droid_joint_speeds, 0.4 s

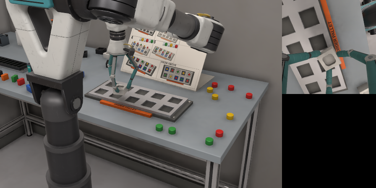R joints 63 20 -80 100 -116 95 127, 399 50 77, 0 0 -100, -65 76 0, 46, tips 0 -30 199, 23 14 198, -27 16 199. Torso joints 454. Base. Camera -638 -655 675, 77 45 -45, 50 -87 -2

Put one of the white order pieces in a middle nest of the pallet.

[0.02, 0.07, 0.09, -0.43, 0.01, -0.12, -0.18, 0.82, 0.000, 0.000, 0.000, 0.000, 0.000, 0.000, 0.000, 0.000, 0.000, 0.000, 0.000, 0.000, 0.000]
